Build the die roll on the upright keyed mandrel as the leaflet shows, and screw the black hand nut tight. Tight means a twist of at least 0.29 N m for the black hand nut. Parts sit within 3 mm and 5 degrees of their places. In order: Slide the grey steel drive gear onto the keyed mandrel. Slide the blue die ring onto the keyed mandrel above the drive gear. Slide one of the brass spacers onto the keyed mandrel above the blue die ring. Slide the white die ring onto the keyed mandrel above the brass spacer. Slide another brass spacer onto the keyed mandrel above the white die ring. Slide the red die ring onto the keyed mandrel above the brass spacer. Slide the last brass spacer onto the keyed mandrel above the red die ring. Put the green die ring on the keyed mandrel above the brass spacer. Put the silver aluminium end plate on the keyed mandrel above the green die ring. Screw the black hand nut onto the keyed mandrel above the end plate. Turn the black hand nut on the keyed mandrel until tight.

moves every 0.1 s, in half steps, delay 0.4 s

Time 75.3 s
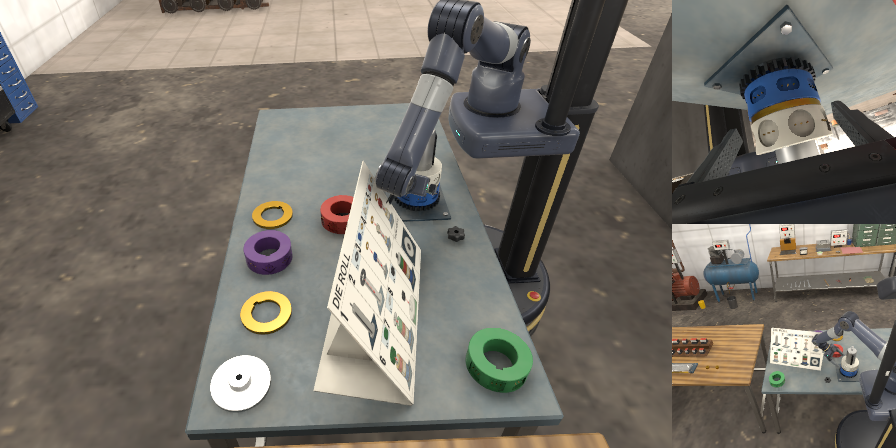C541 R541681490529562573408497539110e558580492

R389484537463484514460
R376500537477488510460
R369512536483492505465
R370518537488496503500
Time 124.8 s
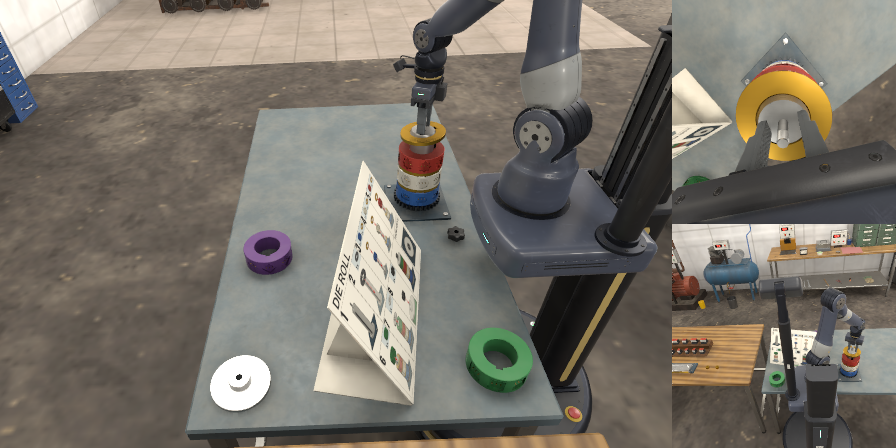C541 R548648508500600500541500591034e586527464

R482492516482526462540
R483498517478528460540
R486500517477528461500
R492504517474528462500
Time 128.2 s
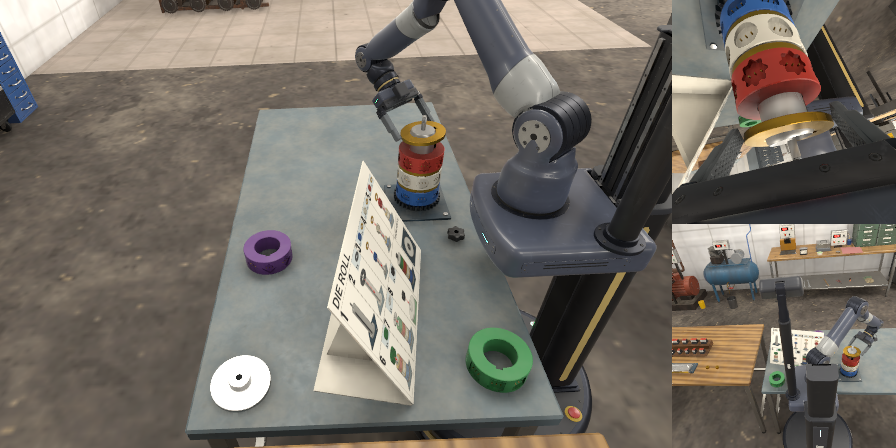C541 R545653513548565441581493558106e556556500

R513498490502532501500
R513498487502530504500
R510498488501526508500
R508498486500520510500
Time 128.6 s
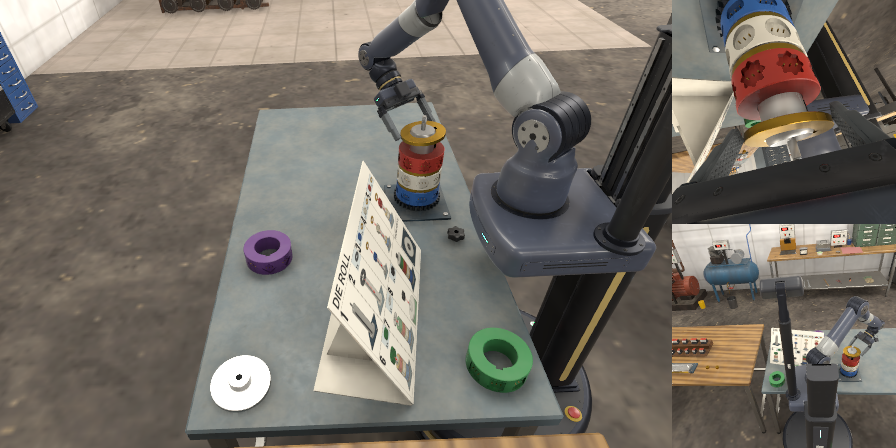C541 R545653514541566438587493550106e560555502

R507498485498514509500
R507496485499508504500
hold
hold
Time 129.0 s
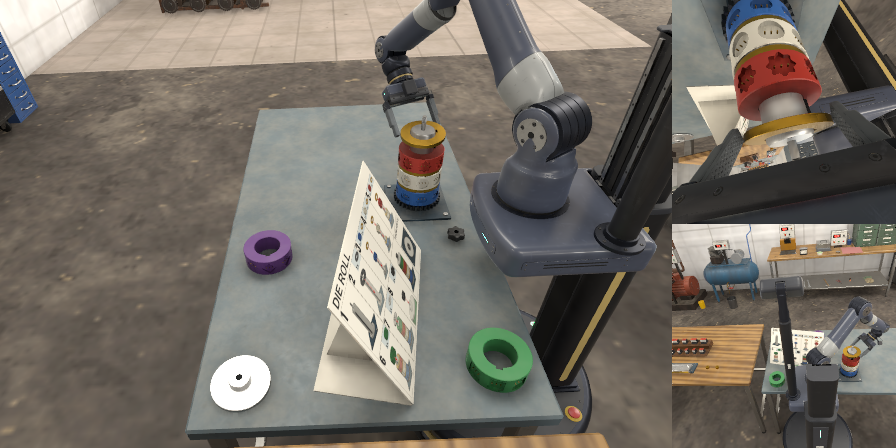C541 R547653514526570433594496533106e565552502

hold
R504498485486496499500
R503500487478492498500
R504504488481498498500
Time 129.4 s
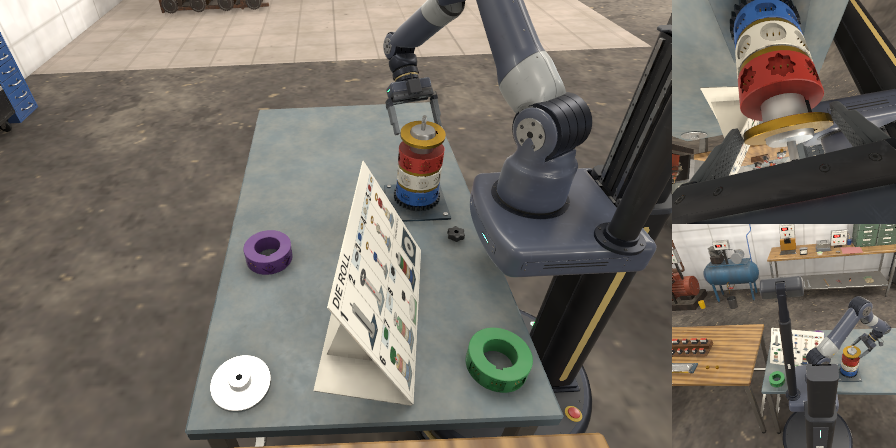C541 R547653514519573434596500528106e567550501

R504506488491506498500
R504510488496504499500
R503512487497500500500
R503516487
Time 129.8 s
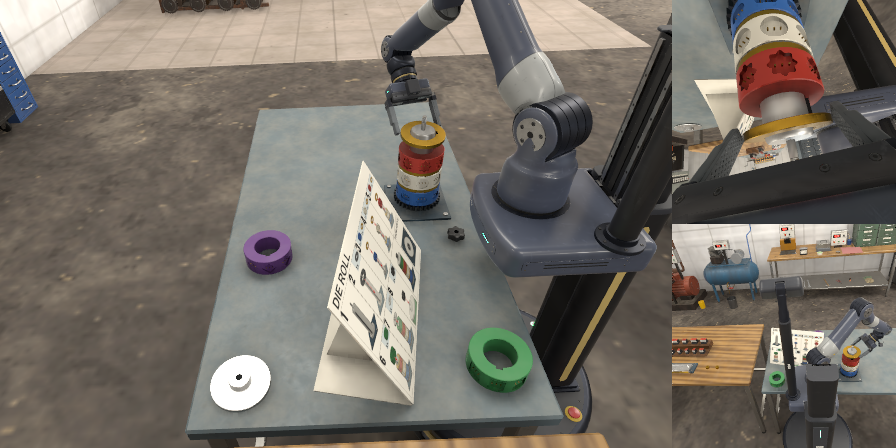C541 R547653514522566428595502531106e566553504

R504520488
R504526488497502500500
R504530488
R504528488
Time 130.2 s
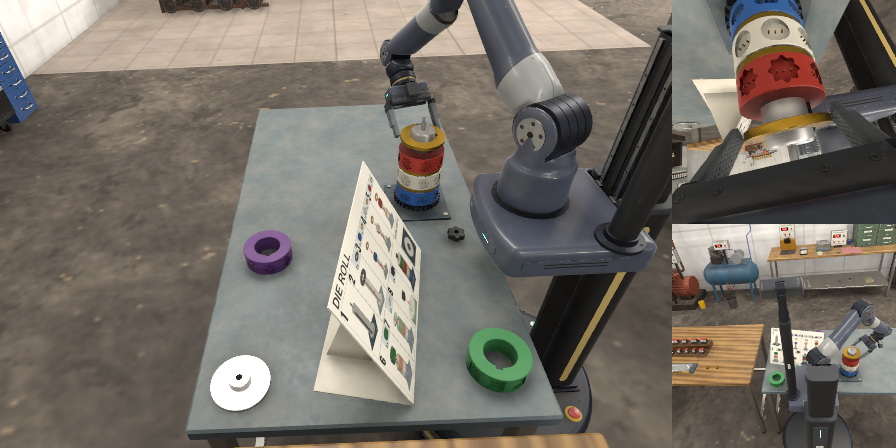C541 R547655514523565428595502531106e565555506

R504520488
R504510488
hold
R504506488500502500500
